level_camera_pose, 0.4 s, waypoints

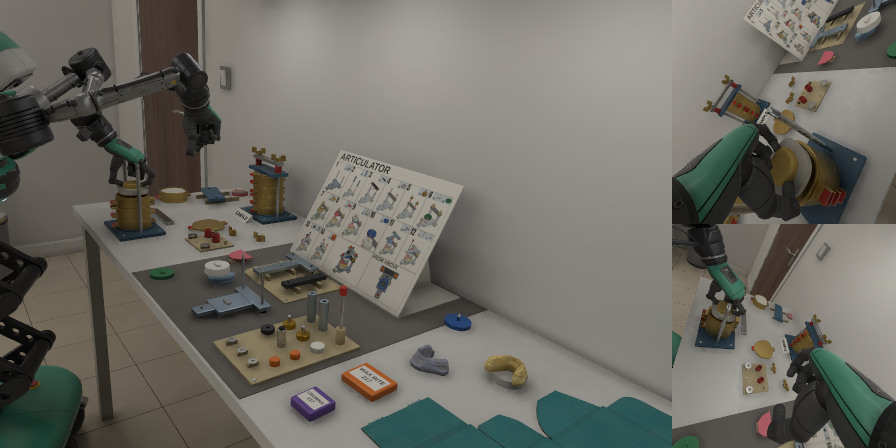R -315 250 1230, -1 100 1, -2 -1 100, 26, tips 17 18 107, 16 76 107, 6 44 74, -10 40 66, -22 39 59. L -540 389 1423, -2 99 11, -99 -1 -16, 28, tips 16 -18 107, 16 -77 108, 7 -45 63, -10 -43 55, -22 -42 51. Base. Camera 513, 2 31 95, 100 -6 0
R421563558499600501498499600026t500500500i500500500m500500500r500500500l500500500 L365597606498599511401499484028t500500500i500500500m500500500r500500500l500500500 B500500500

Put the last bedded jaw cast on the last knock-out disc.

R421563558499600501498499600027t500501500l500500499 L365600606498600510402500481013t500494498i501508498
